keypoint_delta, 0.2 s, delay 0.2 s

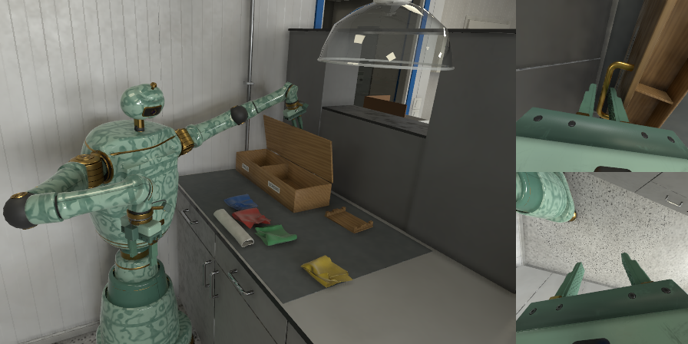R -302 604 896, 0 100 0, 87 1 -50, 68. L 236 429 1874, 32 93 18, -81 37 -45, 22. Base. Camera 1644, 2 34 94, 100 -5 0

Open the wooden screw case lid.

R500500500 L485463493508497503498501498 B500500500
